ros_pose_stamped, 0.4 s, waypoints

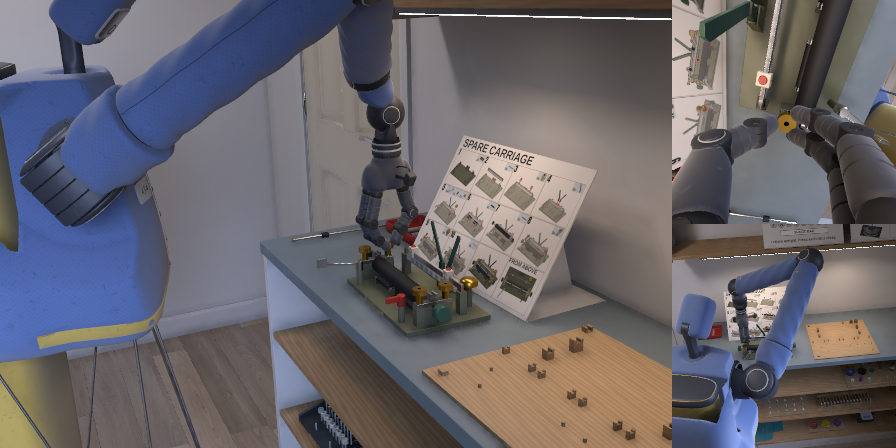R 637 -5 95, 0 1 -100, -93 -37 0, 12, tips 0 -18 176, 15 17 178, -15 16 178. Base. Camera 323 -1454 597, 13 94 -30, 99 -15 -5
pose: {position: {x: 0.6374, y: -0.0049, z: 0.0948}, orientation: {x: -0.826, y: 0.563, z: 0.003, w: 0.003}}
gripper: {position: 0.0123}
thumb: {thumb_x: 0.0000, thumb_y: -0.0180, thumb_z: 0.1759}
index: {index_x: 0.0152, index_y: 0.0171, index_z: 0.1778}
middle: {middle_x: -0.0152, middle_y: 0.0164, middle_z: 0.1777}
base: {forward: 0.0000, left: 0.0000, turn_left: 0.000}

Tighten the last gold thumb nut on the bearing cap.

pose: {position: {x: 0.6374, y: -0.0078, z: 0.0942}, orientation: {x: -0.533, y: 0.846, z: 0.004, w: 0.002}}
gripper: {position: 0.0000}
thumb: {thumb_x: 0.0000, thumb_y: -0.0094, thumb_z: 0.1723}
index: {index_x: 0.0152, index_y: 0.0093, index_z: 0.1750}
middle: {middle_x: -0.0152, middle_y: 0.0094, middle_z: 0.1750}
